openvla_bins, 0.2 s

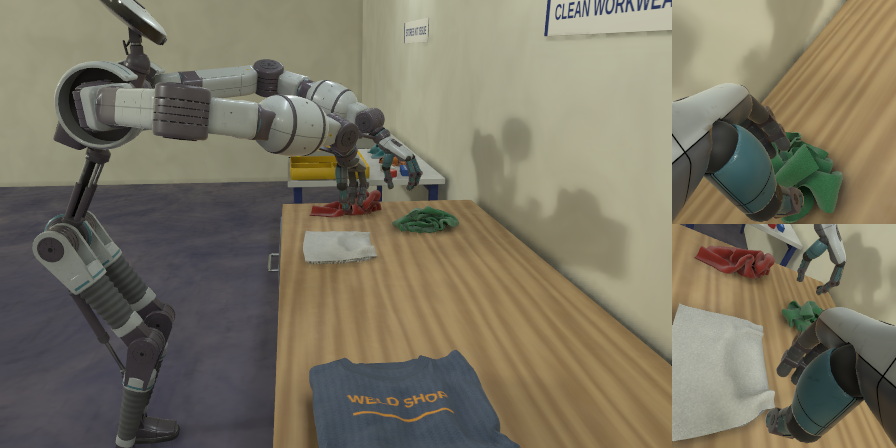R 42 -66 1693, 1 95 32, 46 -29 84, 43, tips 21 27 153, 30 90 155, 6 90 154. L 226 -139 2046, 5 96 26, -89 -7 44, 50, tips 21 -23 153, 30 -93 154, 6 -93 155. Base. Camera 1417, 0 -96 -29

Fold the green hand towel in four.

128 128 128 128 128 128 92 128 128 128 128 128 128 128 128 128 148 142 124 127 115 125 107 128 128 128 128 128 128 128 128 128 128 128 128
